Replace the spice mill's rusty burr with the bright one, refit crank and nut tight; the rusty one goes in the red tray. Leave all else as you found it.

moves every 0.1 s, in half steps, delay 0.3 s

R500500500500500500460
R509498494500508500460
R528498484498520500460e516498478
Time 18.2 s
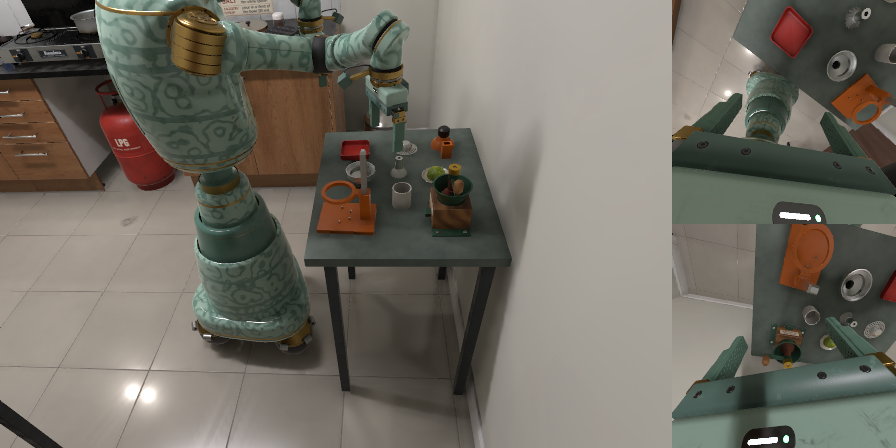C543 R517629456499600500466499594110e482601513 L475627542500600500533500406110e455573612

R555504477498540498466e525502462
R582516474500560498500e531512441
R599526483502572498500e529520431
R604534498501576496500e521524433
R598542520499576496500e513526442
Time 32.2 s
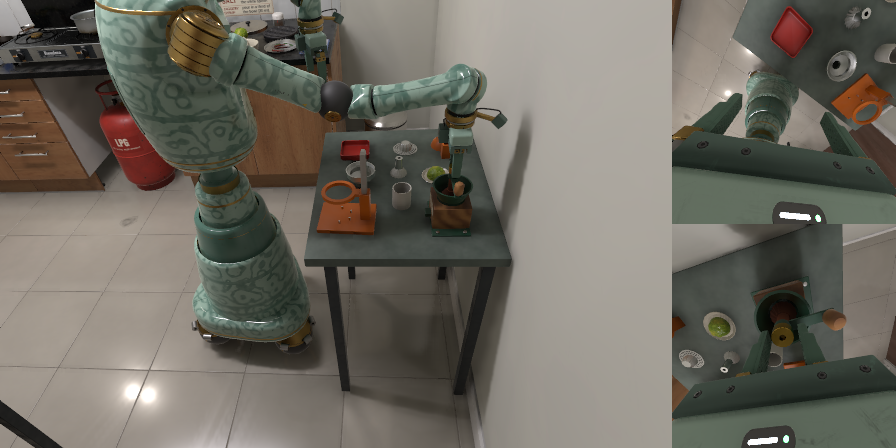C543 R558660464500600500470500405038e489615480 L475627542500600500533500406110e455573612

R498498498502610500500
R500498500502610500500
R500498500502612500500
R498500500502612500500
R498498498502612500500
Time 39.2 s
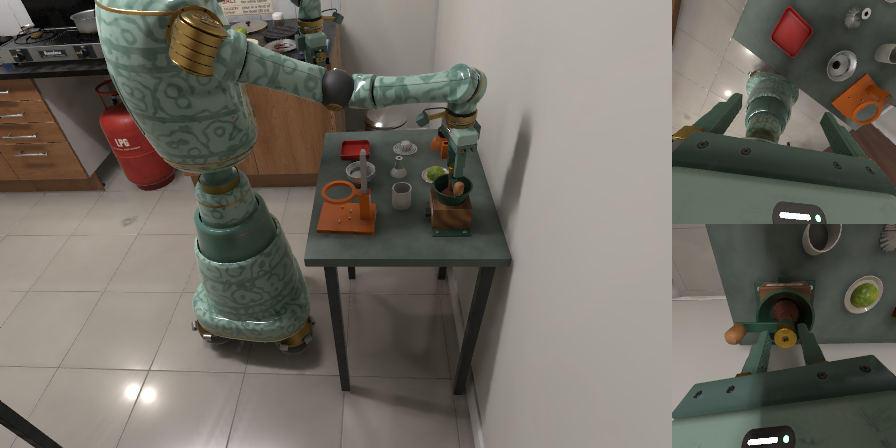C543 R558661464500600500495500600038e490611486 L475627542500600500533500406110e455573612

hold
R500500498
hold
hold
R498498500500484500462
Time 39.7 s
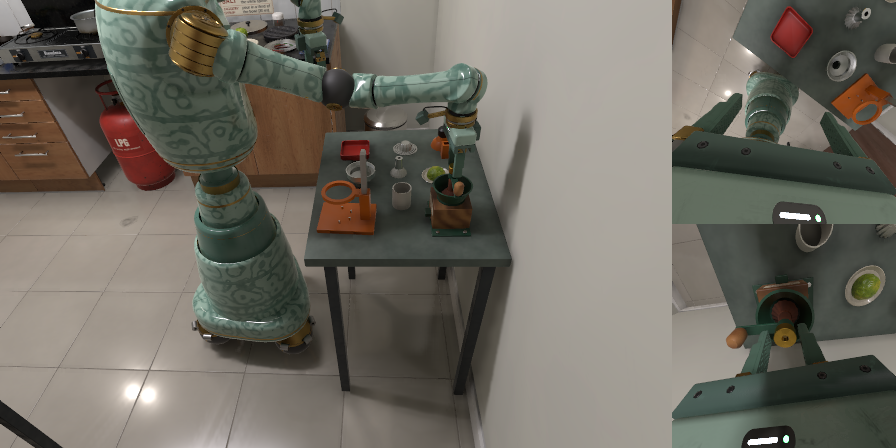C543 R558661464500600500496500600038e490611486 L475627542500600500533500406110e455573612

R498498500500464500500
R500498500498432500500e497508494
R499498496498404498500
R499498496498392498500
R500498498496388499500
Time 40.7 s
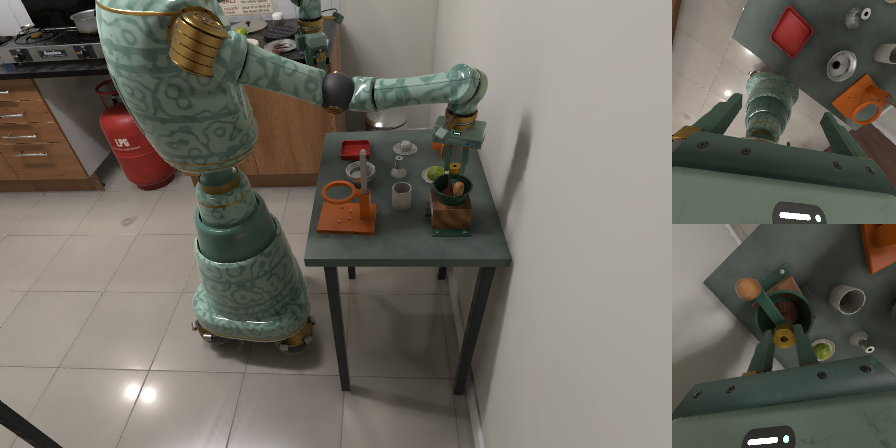C543 R558660464499600501403499522027e490612484 L475627542500600500533500406110e455573612

R498498498498388498500
R498498498498388498500
R498498498496388501500
R498498498496388501500e497510486
R498500498498388500500
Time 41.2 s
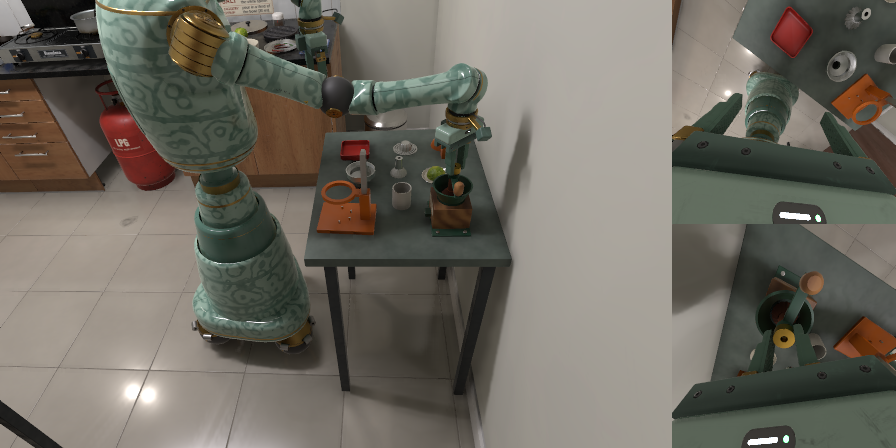C543 R559660464500600501432500427027e489614482 L475627542500600500533500406110e455573612

R498500498496388501500
R498500498496388499500
R498500498496388499500
R497500496496388499500e496510480
R497500496496388499500
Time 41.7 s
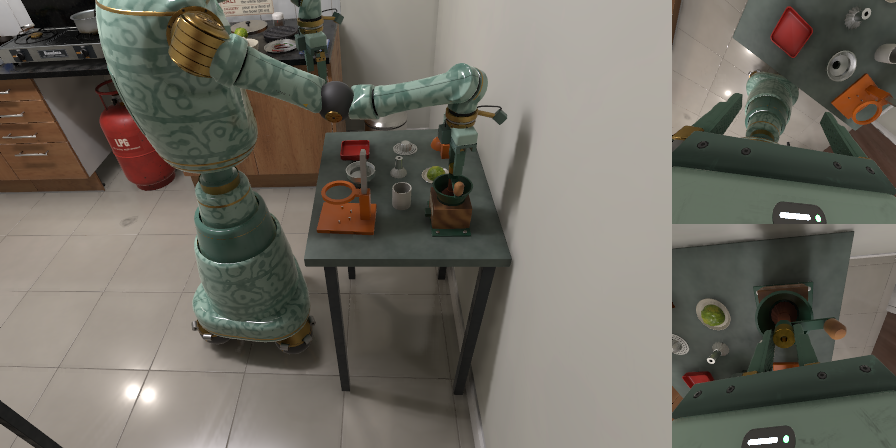C543 R559660464500600501529501404027e489616478 L475627542500600500533500406110e455573612

R497500496496388499500
R498500498496388499500
R500498498496394501500
R500492498496420501500
R498486498498450500500
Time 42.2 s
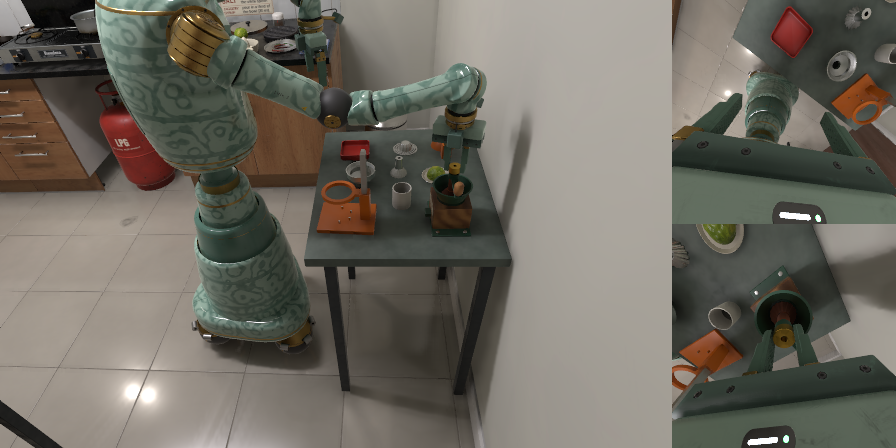C543 R558660464500600501597500477027e488618474 L475627542500600500533500406110e455573612

R500488498500476500500
R500494498500492500500
hold
hold
R500486498
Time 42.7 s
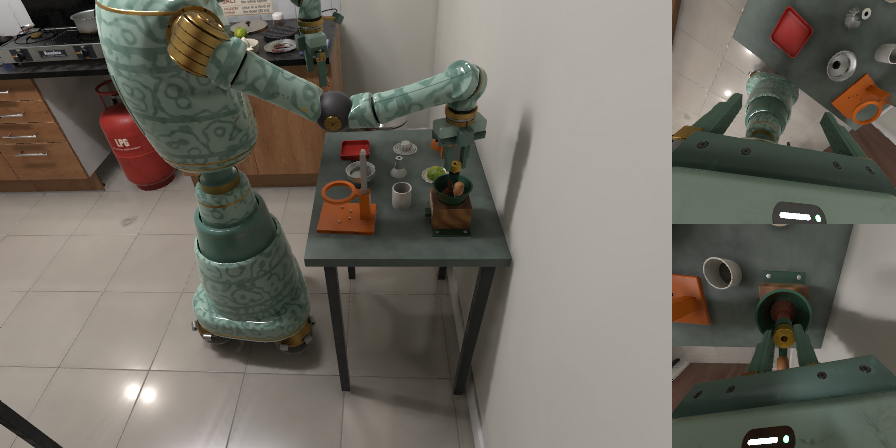C543 R558659464500600500598500520027e488617471 L475627542500600500533500406110e455573612

R500476502
R503482518
R507498535500504500500
R509516557500506500500
R507532576502506500500
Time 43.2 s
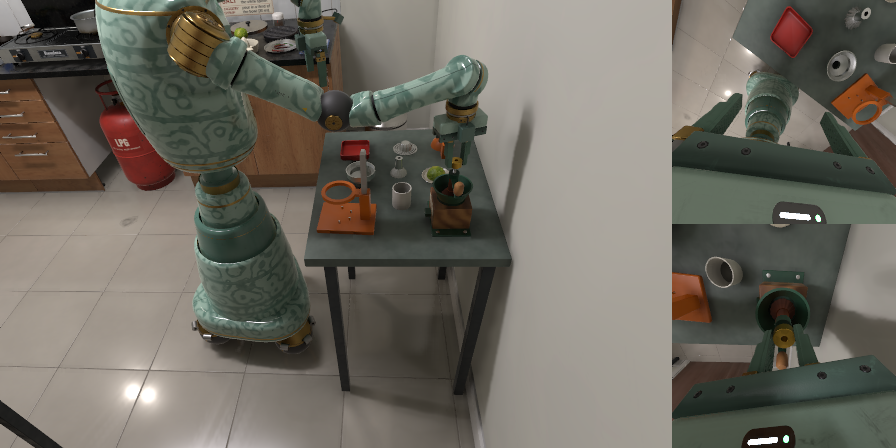C543 R559656466500600500598500520027e489616471 L475627542500600500533500406110e455573612

R494546583502506498500
R481554579500508498500
R468562567500508500500
R458568557500506500500
R452574544500506500500
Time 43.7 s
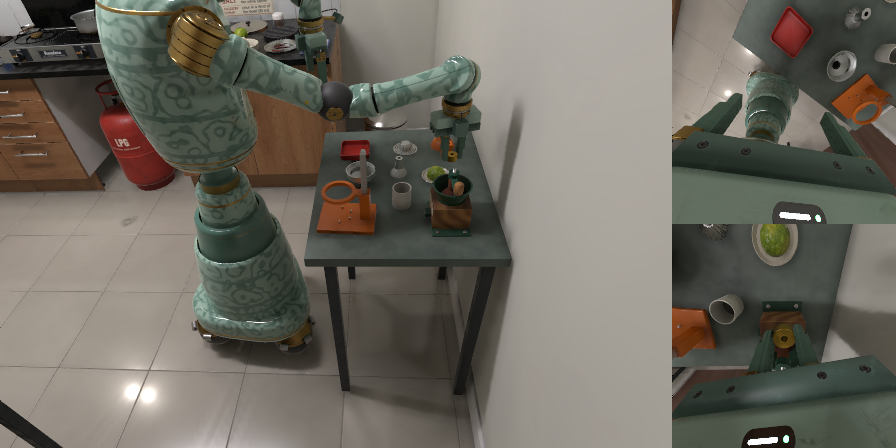C543 R558666484500600500599500514027e486617483 L475627542500600500533500406110e455573612

R450578534e449550518
R456578525502504500500e455540511
R465576517
R478564510
R489550506
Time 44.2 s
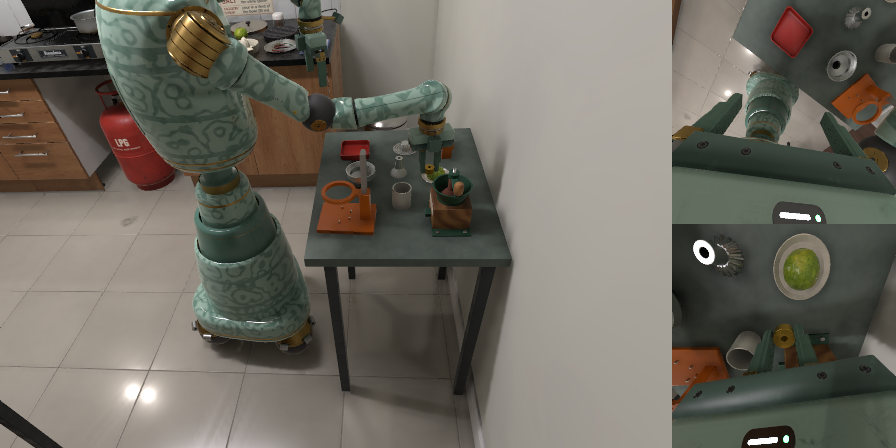C543 R546686495500600500600500509027e475629490 L475627542500600500533500406110e455573612

R496532503
R500520500
R500514500
R500510500
R500506500
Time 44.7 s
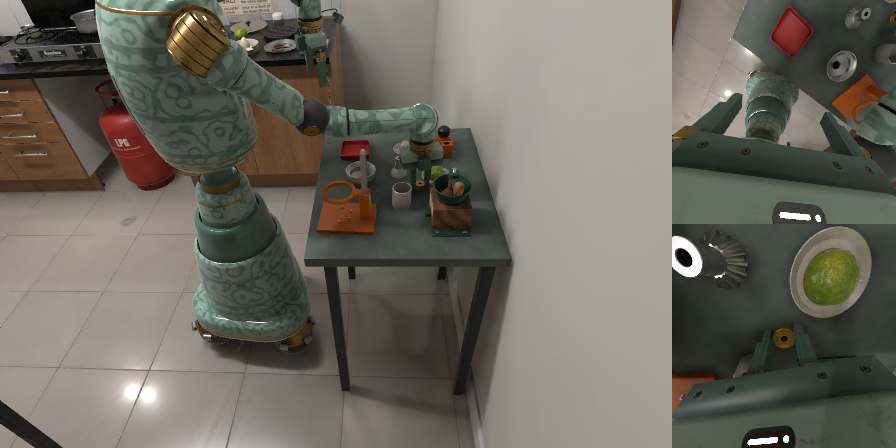C543 R543699497500600500600500509027e472631491 L475627542500600500533500406110e455573612

hold
hold
R500502498500500498519
R500498498
R498482500
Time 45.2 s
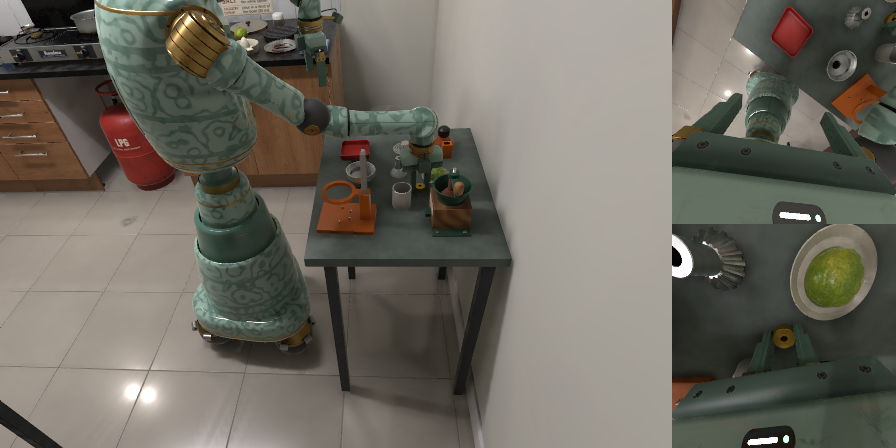C543 R543700497499600501600501509027e473630491 L475627542500600500533500406110e455573612

R498460500
R498440500
R498424498500504502500
R498410492500518502500
R501402485500536500500
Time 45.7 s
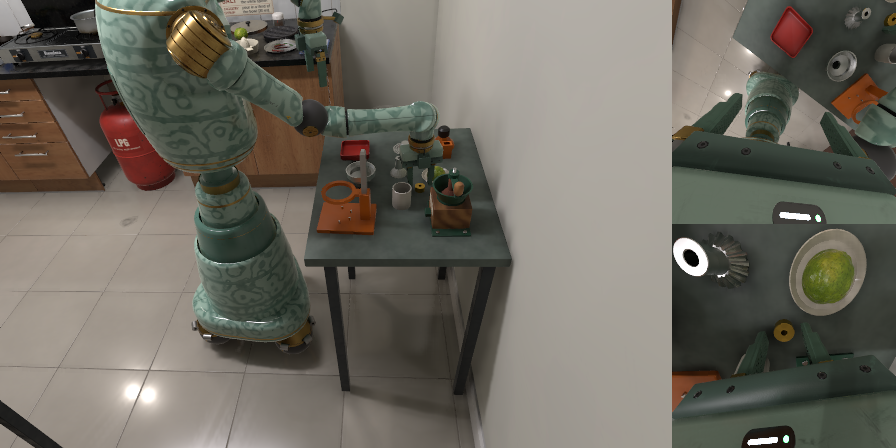C543 R543692497501600501600499509046e471632492 L475627542500600500533500406110e455573612

R502398479500558502500
R503400475500574502500
R505402473500584502500
R504406471502588502500e527462523
R504416471502582500500e522448551
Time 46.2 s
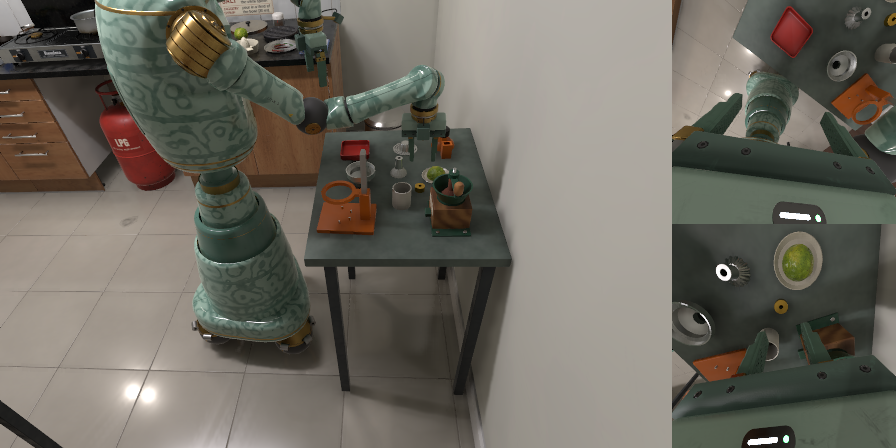C543 R544664492500600500592500462046e474629492 L475627542500600500533500406110e455573612

R502434477500570502500e517444558
R499454484500550502500e515452544
R500472490498532502500e510466531
R501486494498516500500e505480515
Re501494506
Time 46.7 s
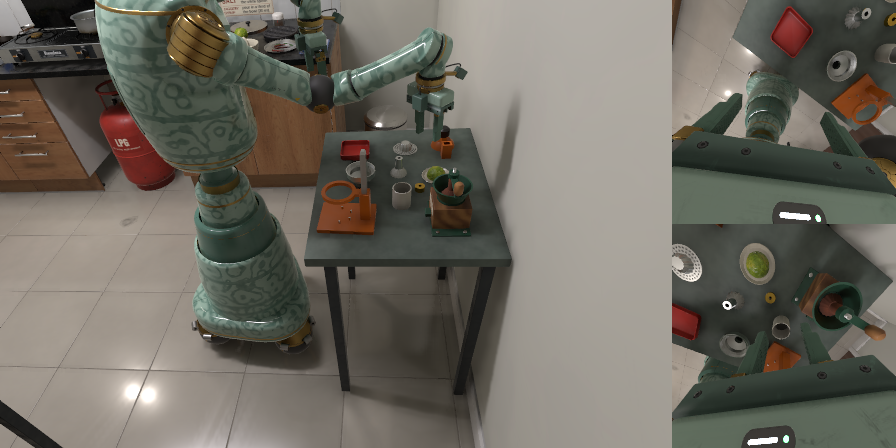C543 R545647487501600501556501417046e479617502 L475627542500600500533500406110e455573612

hold
R498498498
hold
hold
B500500499
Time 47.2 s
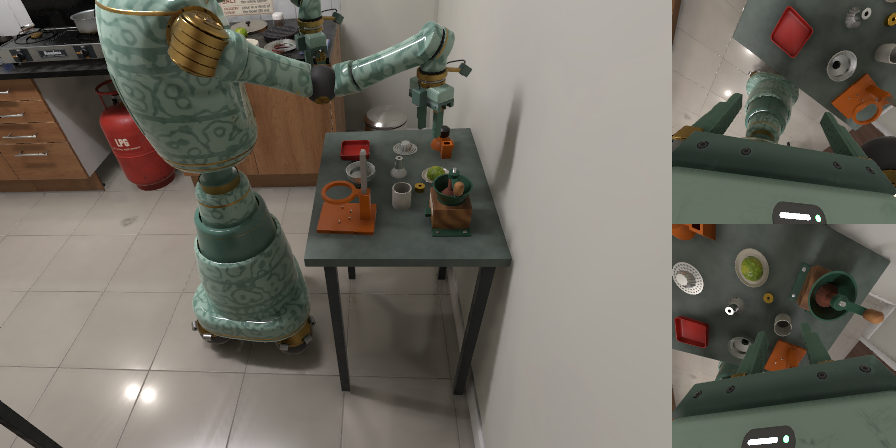C543 R546646486500600500550500413046e480615504 L475627542500600500533500406110e455573612

B501496493
B503489482
B506481468
B507474456
B508468445
B509463437
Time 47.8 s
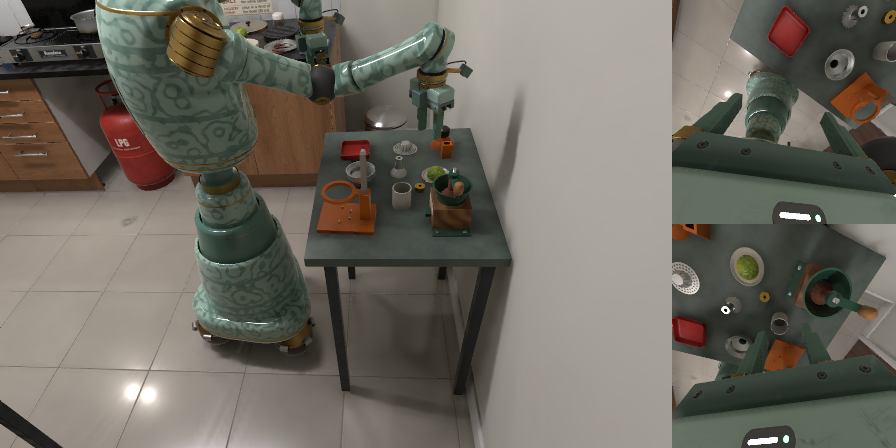C543 R546645479501600500547499412046e481615496 L477627537500600499530499405110e462573605

B511459431
B511457426
B511456424
B510456426
B510458429
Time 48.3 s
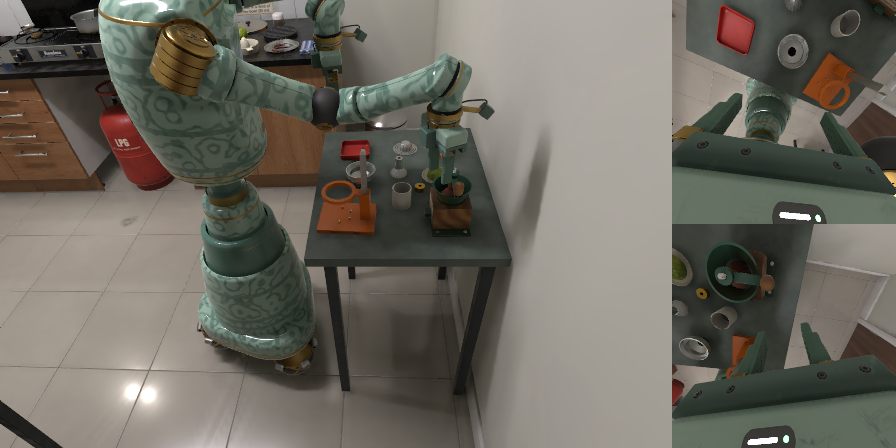C543 R542645427500600500525500403046e483615456 L489627499500600500508500400110e491573567

B509462435
B509467443
B508472453
B506479465
B503487478
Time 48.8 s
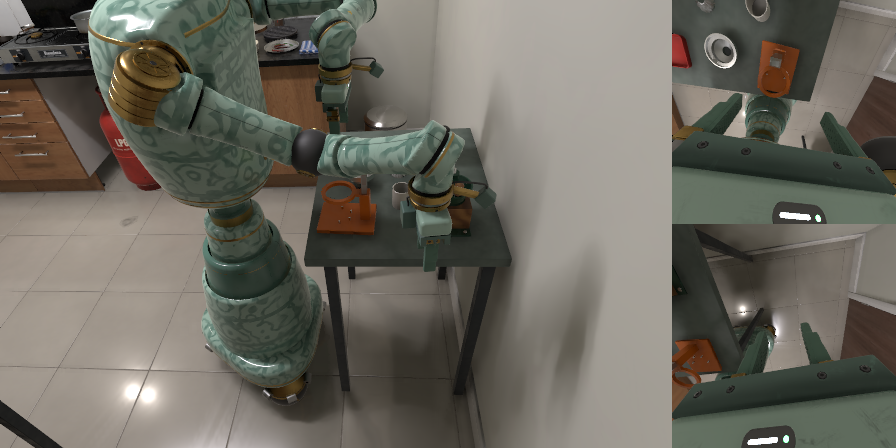C543 R522646366500600500497500400046e475615416 L490627450500600500479500402110e510573521

hold
hold
hold
hold
hold
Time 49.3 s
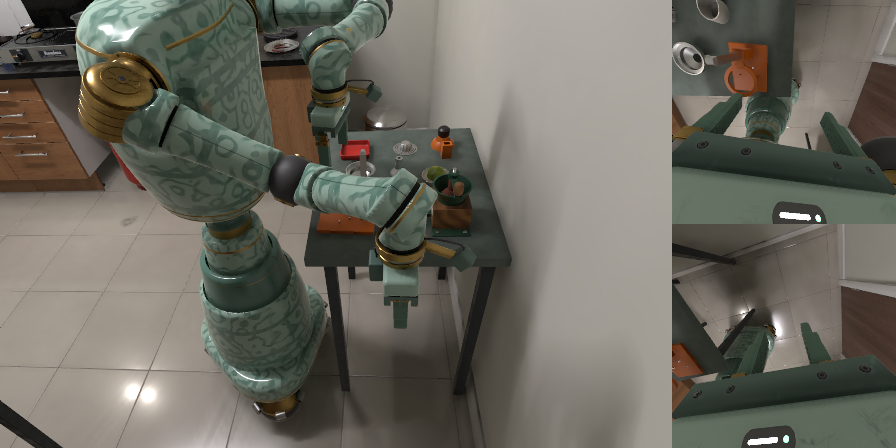C543 R513646351500600500490500401046e470615405 L488627438500600500472500404110e513573507

hold
hold
hold
hold
hold
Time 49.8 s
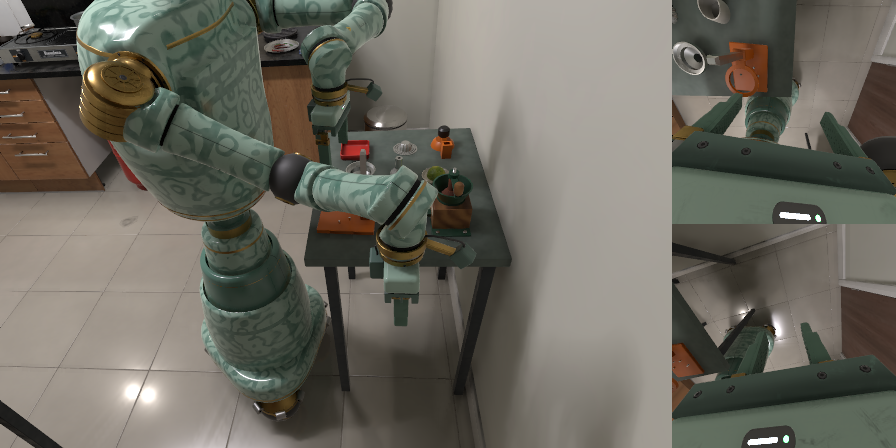C543 R513646352500600500490500400046e470615405 L488627438500600500472500404110e513573507

L516498507500486500460
L538500515500470500460
L561508523500450500460
L579518529500434500476
L588522534500426500500e506506544
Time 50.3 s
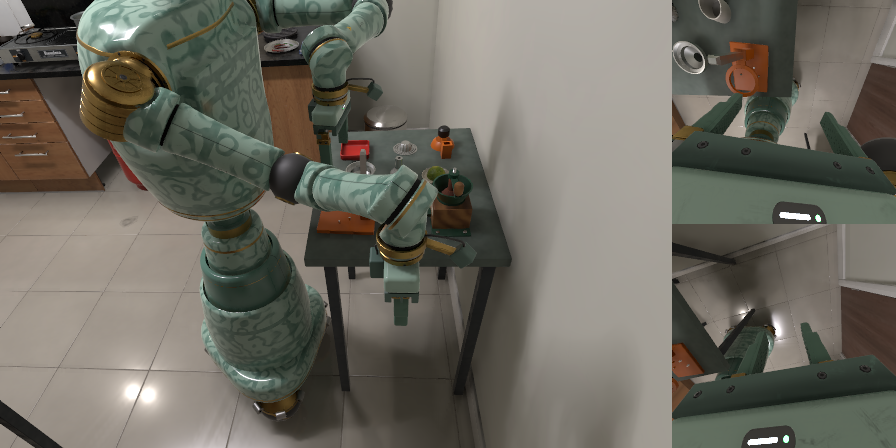C543 R513645352500600500490500400046e470615405 L491627439500600500479500402083e514573510

L590526535500426500500e504510542
L590528533500426498500e503510534
L590528533502426498500
L588532534502428498500
L590532533500428498500
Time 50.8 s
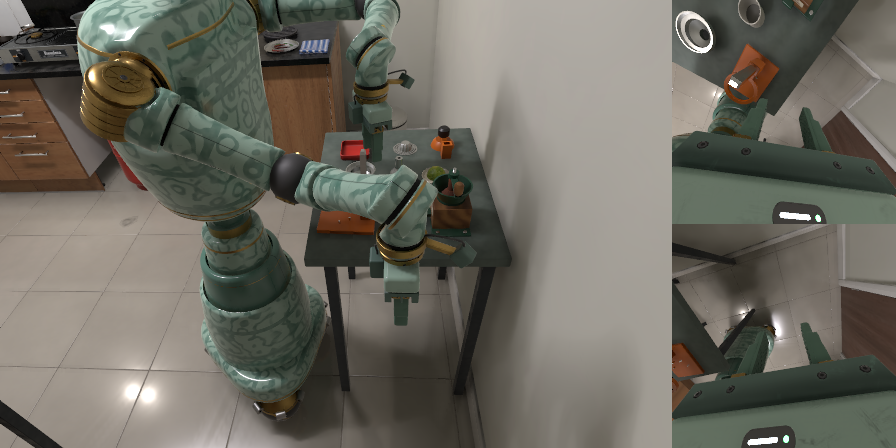C543 R514645352500600500490500400046e470615405 L513632447499600500541500409046e515574521

L588534532500428498500
L586538532500428500500e500496498
L583542531500430500500e498464480
L581542529500432498500e497456464
L574538526500440498500e495472456
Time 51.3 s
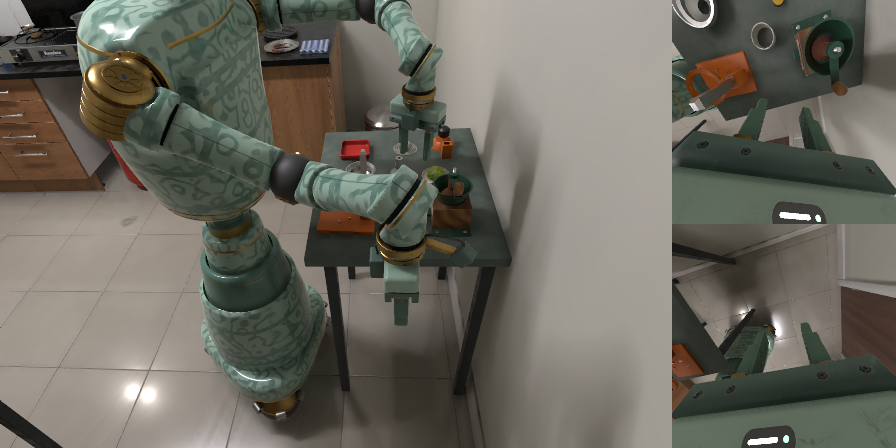C543 R514645352500600500490500400046e470615405 L538642456499600500590501456046e515575524

L559536521500454498500e496496460
L537530513500470498500e497510474
L518524507500486498500e499512484
L505512503500494498500e501508494
L500504500
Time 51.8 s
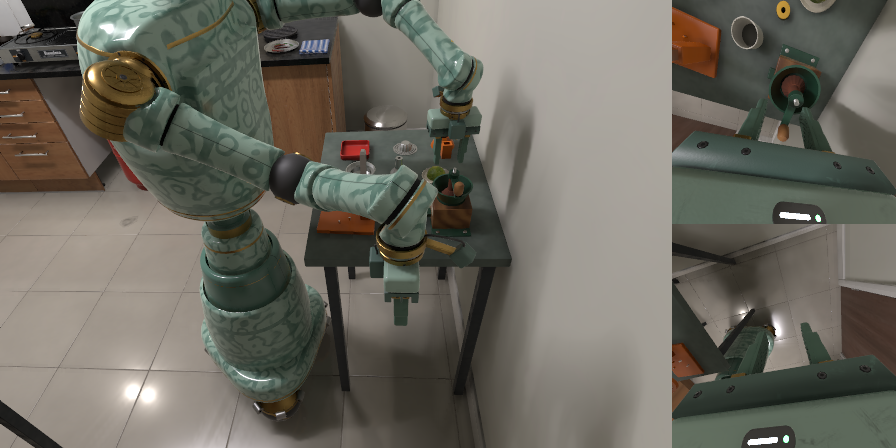C543 R514646352500600500490500400046e470615405 L557653463499600500600501509046e514571514

hold
hold
hold
hold
L498498500
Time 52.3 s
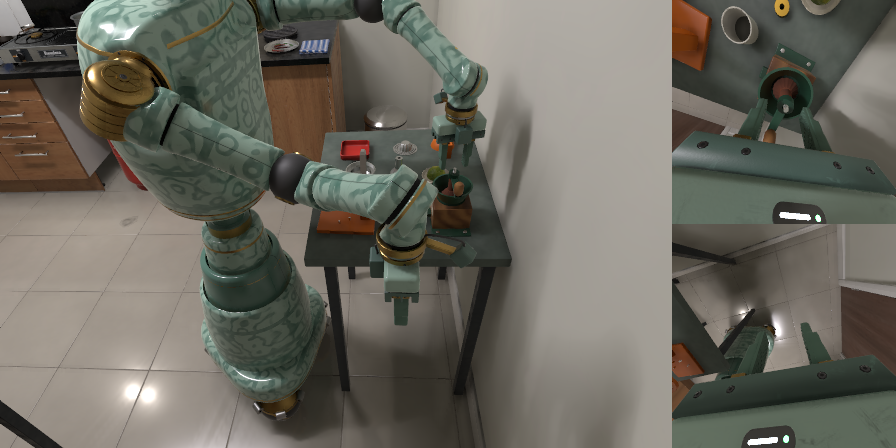C543 R514646352500600500490500400046e470615405 L559655463500600500599500513046e514572514

hold
L498498500
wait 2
L504504497
L505512495
L503524495
L500532498502502500500
L500528500
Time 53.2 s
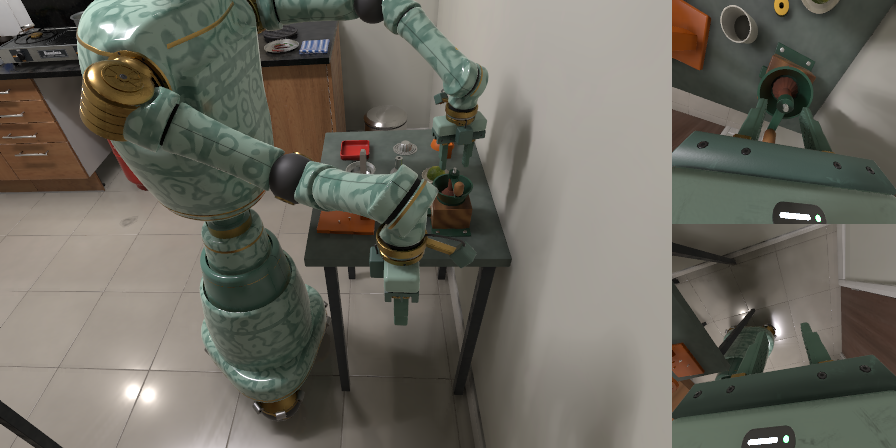C543 R514645352500600500490500400046e470615405 L559656463500600500599500513046e514573513

L500518500500500500500
L500508500
hold
hold
hold
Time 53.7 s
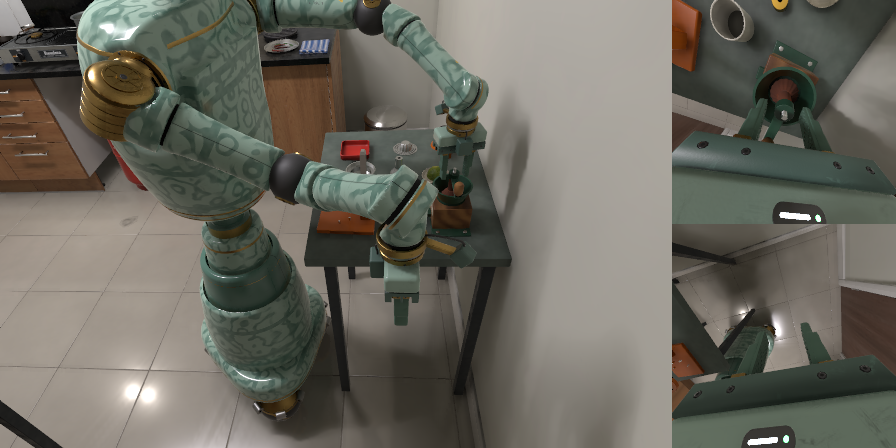C543 R514646352500600500490500400046e470615405 L560663462500600500599500513046e514578510

L498498500500500500460
L498498500500500500460
L498498500500500500469
L498498500
L498490500
L498474500
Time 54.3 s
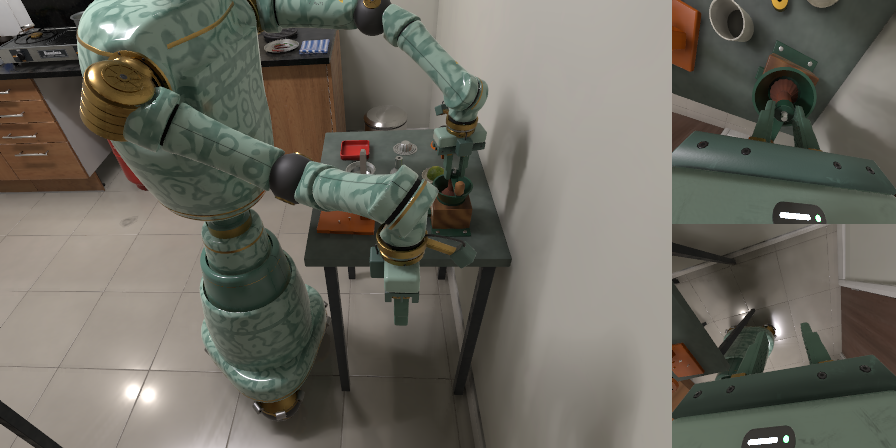C543 R514646352500600500490500400046e470615405 L560663462500600500599500513025e514578510

L498460500
L498452500
L493454497500504500500
L484462493500514500500
L468482484500532500500e499476506
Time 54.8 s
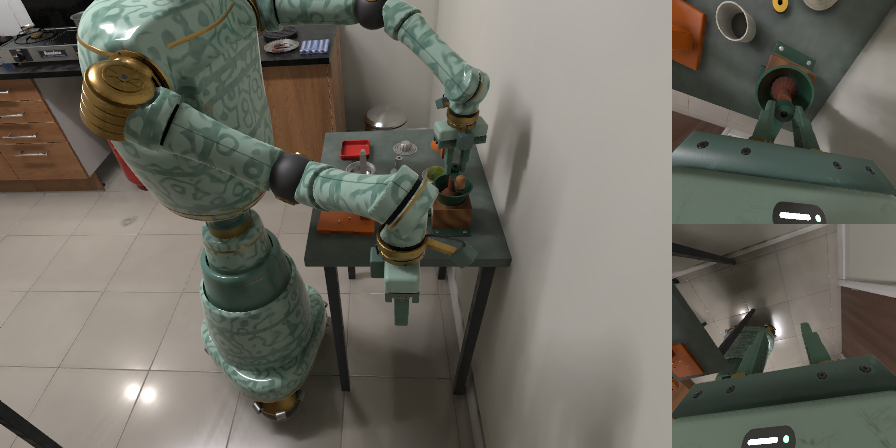C543 R514646352500600500490500400046e470615405 L560655462500600500599500513025e514573512

L450510475500550500500e500492502
L439538469500562500500e501510494
L437558468498566500500
L439568467498564500500
L441574471498558502500
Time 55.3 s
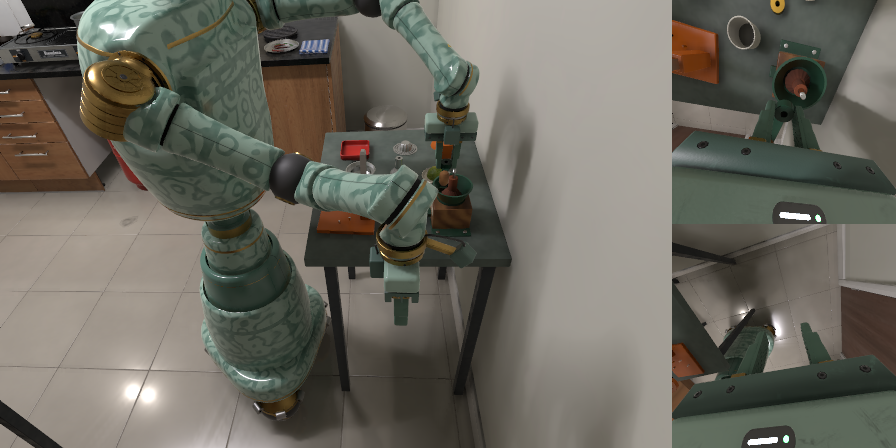C543 R513646352500600500490500400046e470615405 L550655457500600501598500478025e514570513

L446580474500552502500
L455584476500546500500
L462584481498538500500
L471584485498528500500
L480574492500518498500
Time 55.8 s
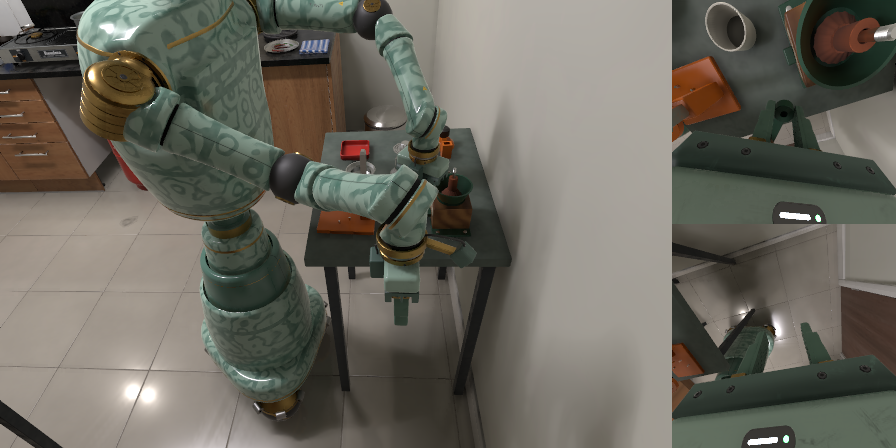C543 R514646352500600500490500400046e470615405 L534678449500600501570501429025e513584508

L489556496500510498500
L496540499
L498526500
L500518500500500500500
L500514500
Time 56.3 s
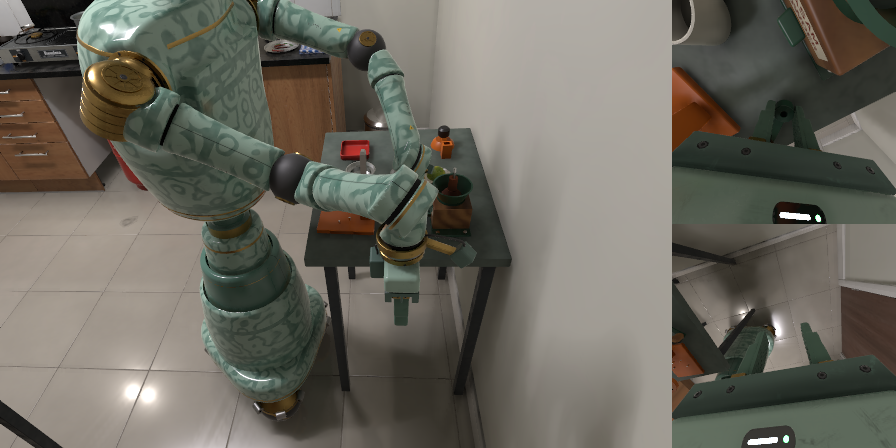C543 R514645352500600500490500400046e470615405 L530694447500600500561500421025e508598503

L498510500
hold
hold
L500500500500500500521
L500496500
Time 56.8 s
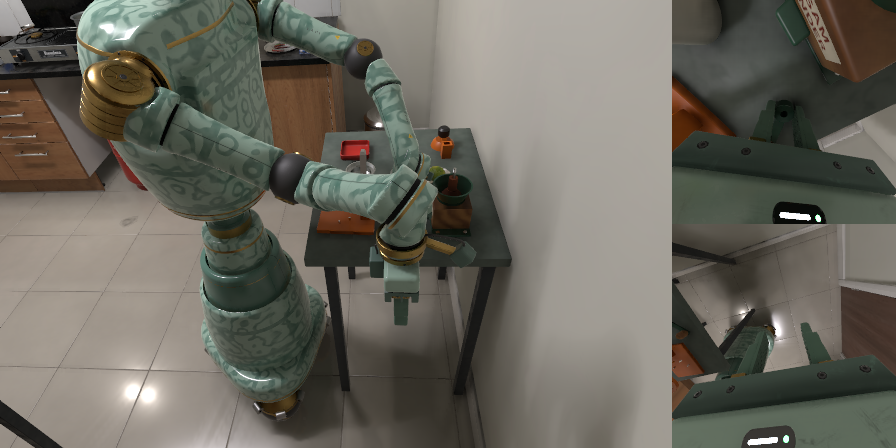C543 R513645352500600500490500400046e470615405 L530697447500600500561500421025e507601502

L500478500e509476502
L500454502
L505428503500502500500
L514412508500504500500
L525406513500508500500
L534406518500512500500
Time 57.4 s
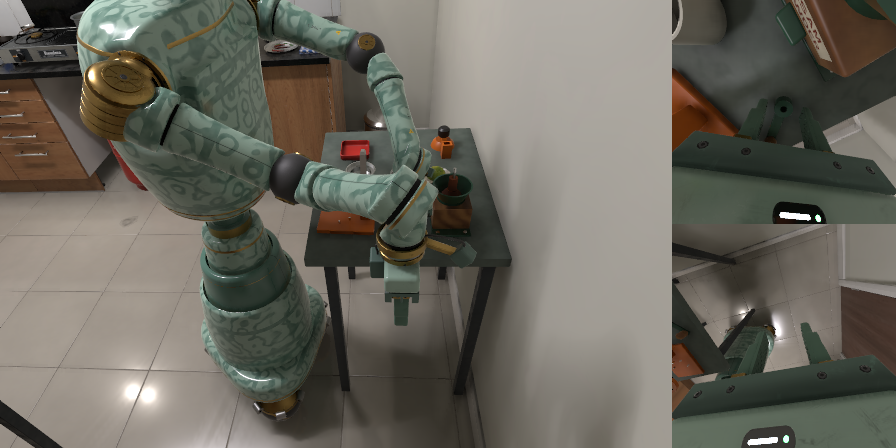C543 R514646352500600500490500400046e470615405 L530691448500600500561500420046e510593504

L545410524500514502500
L552416528500516502500
L559424533500518500500
L564432534500520500500
L564444534502520500500
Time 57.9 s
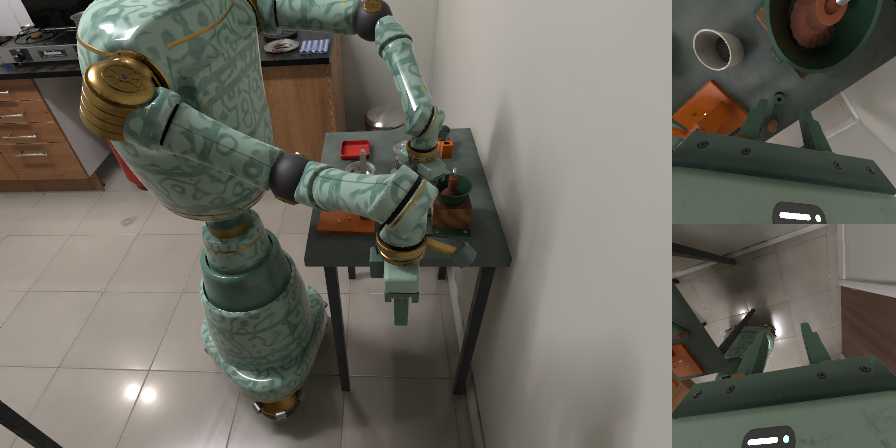C543 R513646352500600500490500400046e470615405 L540666452500600500552500415046e514578513

L561460533502518500500
L548486525500516500500
L532512518500510500500
L516536509
L505550503500502500500e497528482
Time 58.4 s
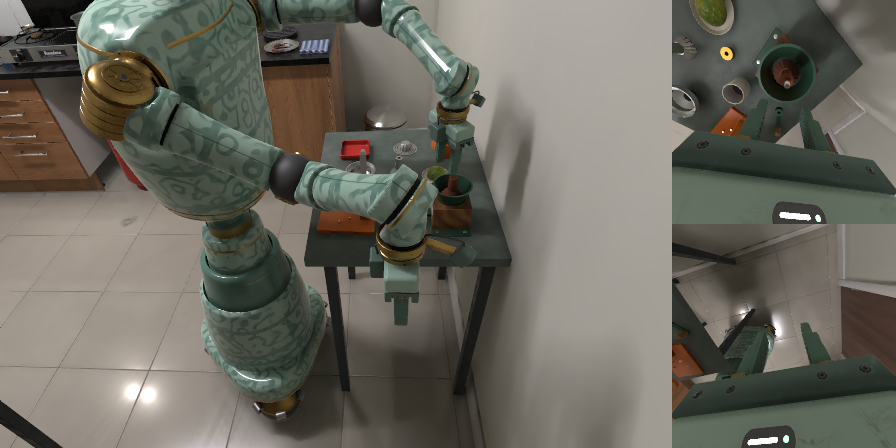C543 R514645352500600500490500400046e470615405 L557652461500600500535500406046e515576517

L500558500
L500556500
L498546502
L500530500
L500516500
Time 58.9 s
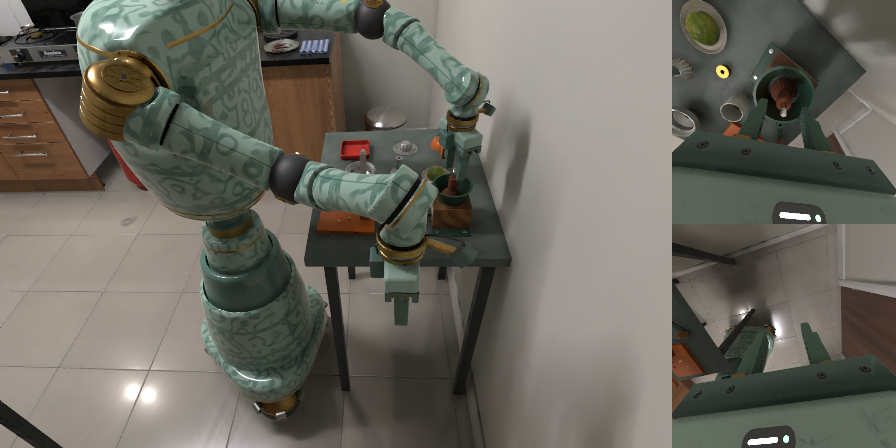C543 R514646352500600500490500400046e470615405 L560663462499600500533500406046e513585513

hold
hold
L498498500
hold
hold
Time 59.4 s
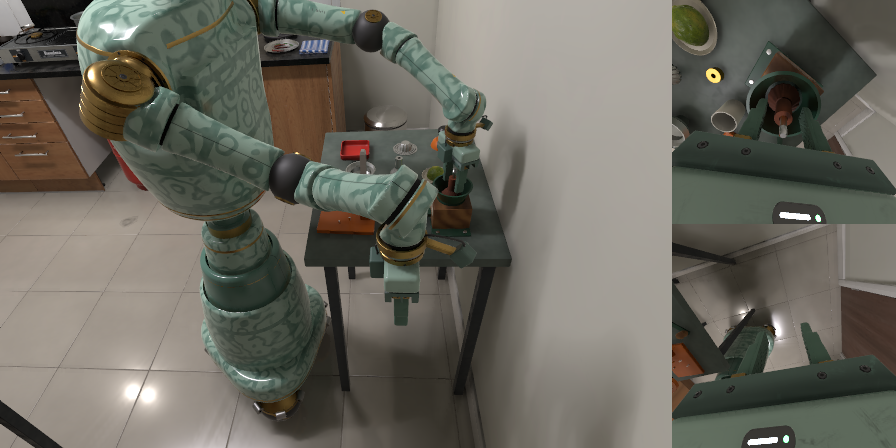C543 R514646352500600500490500400046e470615405 L560669463500600500533500406046e513588511

L500498500502500500460
L500498500500500500460
L498500500500500500460
L498500500500500500479
L498496500
L498474502
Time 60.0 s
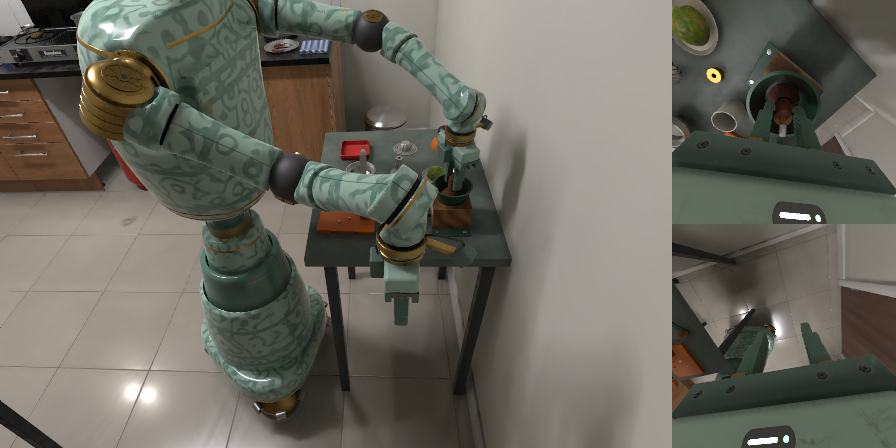C543 R514646352500600500490500400046e470615405 L560669462500600500533500406021e513588511

L500448502
L500424500
L498412498
L498412498
L496422503500502500500e503448516
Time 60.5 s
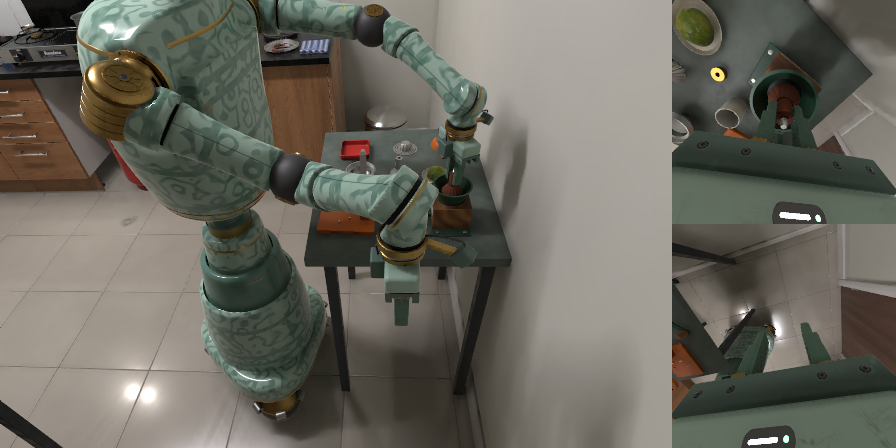C543 R514646352500600500490500400046e470615405 L560662463500600500533500406021e514582514

L487444519500514500500e503456534
L473466538500532500500e502470561
L455490562500554500500e499482588
L442504581500570502500
L436516588500576502500
